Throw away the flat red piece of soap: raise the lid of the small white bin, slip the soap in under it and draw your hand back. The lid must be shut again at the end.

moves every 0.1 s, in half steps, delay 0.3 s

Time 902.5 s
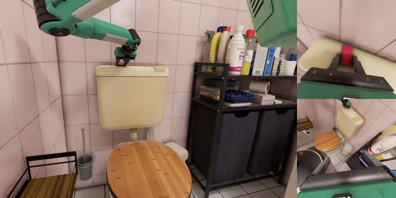C514 R622461394443567548527460588110e712479320 L459509492462561570588500548038e431471375

hold
hold
hold
hold
R500492497 L504478490
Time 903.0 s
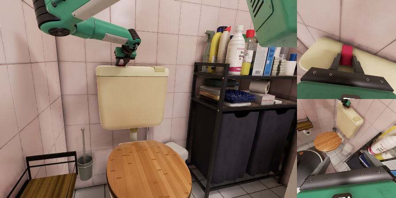C514 R622461394443567548527460588110e712479320 L459509492462561570588500548038e431471374

R498486499 L510458479
R498478499 L530450462500500500500
R497474497 L550460448498500499500
R497470497 L572478438e500496503
R497466500 L583492435498500499500e504492511
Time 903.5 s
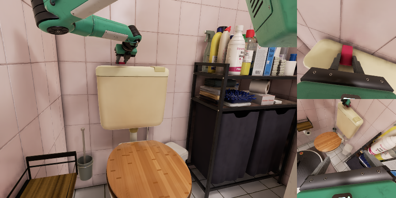C514 R622459394443567548527460588110e712478321 L462503489463562569588500547038e430470373

R496462502 L589498431498500499500e507488519
R496460502 L590498433
R494458500 L593506435496500499500
R494456500 L594514441
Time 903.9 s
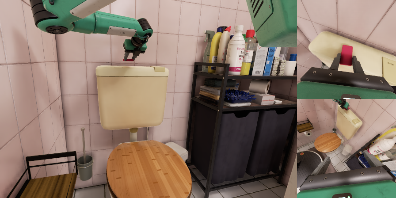C514 R621452395443567548527460588110e711473325 L478501475463563569588500548038e431469374

R494456500 L596530454497500497500e547568538
R494456500 L595546466e554564544
R493456499 L591560481498502499500e557550550
R494456500 L585570494497502497500e552522556
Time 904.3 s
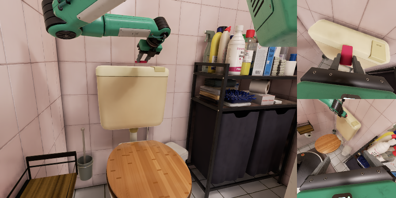C514 R620444395443567548527460588110e710467330 L496505463463565567588500548038e437476381

R494456500 L579576500e551498566
R494456500 L575576505498502499500e556488570
R494458500 L573580505497502500500e560494565
R494456500 L573580505496502499500e565504559
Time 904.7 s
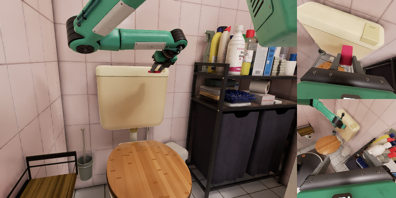C514 R618434396443567547527460588110e709461335 L516522462464566566588500548038e448482392

R494456500 L574582506e570512553
R494456500 L573580505497502497500e574520546
R494456500 L573580505e576524540
R494458500 L573580505497500497500e580528536
